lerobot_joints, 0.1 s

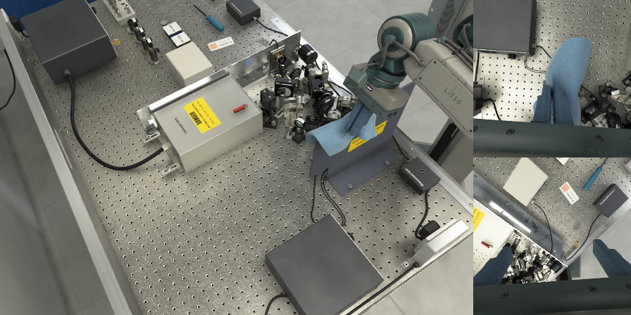R joints 113 -22 4 10 -116 25, 718 56 381, 0 0 -100, 0 -100 0, 110. L joints 29 107 138 102 -99 -93, 337 446 260, 22 26 -94, 70 -71 -4, 4. Torso joints 685. Camera 411 952 925, 18 -50 -85, -97 -24 -7
{"right_j1.pos": 113.3, "right_j2.pos": -22.3, "right_j3.pos": 4.3, "right_j4.pos": 9.6, "right_j5.pos": -115.7, "right_j6.pos": 24.8, "right_grip.pos": 100, "left_j1.pos": 29.2, "left_j2.pos": 107.2, "left_j3.pos": 138.5, "left_j4.pos": 102.3, "left_j5.pos": -99.3, "left_j6.pos": -92.8, "left_grip.pos": 3, "t1.pos": 685.0}

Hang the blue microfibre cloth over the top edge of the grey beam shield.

{"right_j1.pos": 112.5, "right_j2.pos": -22.3, "right_j3.pos": 5.8, "right_j4.pos": 9.3, "right_j5.pos": -116.5, "right_j6.pos": 24.9, "right_grip.pos": 100, "left_j1.pos": 29.3, "left_j2.pos": 107.0, "left_j3.pos": 138.4, "left_j4.pos": 102.2, "left_j5.pos": -99.5, "left_j6.pos": -92.8, "left_grip.pos": 0, "t1.pos": 685.0}
